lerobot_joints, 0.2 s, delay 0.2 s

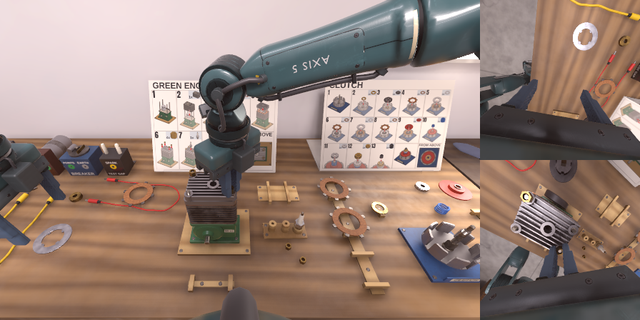R joints 121 8 -114 97 -60 70 32, 403 18 194, 0 0 -100, 70 -71 0, 12. L joints 120 83 -112 123 -83 95 -51, 345 361 186, 0 0 -100, 100 -1 0, 84. Torso joints 369. Base. Head 0 40. Camera 114 0 507, 77 0 -64, 0 -100 0
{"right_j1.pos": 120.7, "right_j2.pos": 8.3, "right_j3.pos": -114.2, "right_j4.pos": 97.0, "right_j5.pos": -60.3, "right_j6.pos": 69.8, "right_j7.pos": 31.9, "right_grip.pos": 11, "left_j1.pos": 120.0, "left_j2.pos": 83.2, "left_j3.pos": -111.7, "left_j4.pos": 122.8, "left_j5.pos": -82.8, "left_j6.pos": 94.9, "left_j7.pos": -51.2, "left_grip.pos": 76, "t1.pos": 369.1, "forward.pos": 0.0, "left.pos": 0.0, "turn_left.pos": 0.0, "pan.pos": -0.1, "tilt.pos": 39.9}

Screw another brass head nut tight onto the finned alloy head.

{"right_j1.pos": 126.6, "right_j2.pos": 5.5, "right_j3.pos": -120.9, "right_j4.pos": 97.2, "right_j5.pos": -53.3, "right_j6.pos": 64.0, "right_j7.pos": 75.5, "right_grip.pos": 7, "left_j1.pos": 120.0, "left_j2.pos": 83.1, "left_j3.pos": -111.7, "left_j4.pos": 122.7, "left_j5.pos": -82.8, "left_j6.pos": 94.9, "left_j7.pos": -51.2, "left_grip.pos": 76, "t1.pos": 368.7, "forward.pos": 0.1, "left.pos": 0.0, "turn_left.pos": 0.0, "pan.pos": -0.3, "tilt.pos": 39.9}
